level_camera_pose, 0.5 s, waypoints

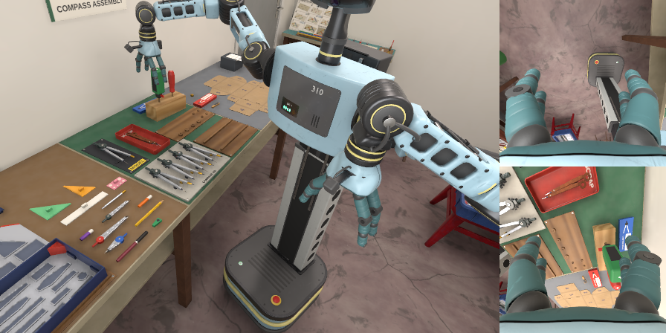R -336 490 1140, 0 100 1, -72 -1 69, 112, tips 19 -66 132, 19 66 131, -19 66 131, -19 -66 131. L 212 399 382, 0 100 0, -68 0 73, 112, tips 19 66 131, 19 -66 131, -19 -66 131, -19 66 131. Base. Camera 731, 7 62 78, 99 -11 0
R416623535500600501428499569112t500500500i500500500m500500500r500500500 L553600346500600500432500573112t500500500i500500500m500500500r500500500 B500500500

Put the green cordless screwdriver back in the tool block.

R421623508500600500428500569112t500501500 L553600345500600500432500573112
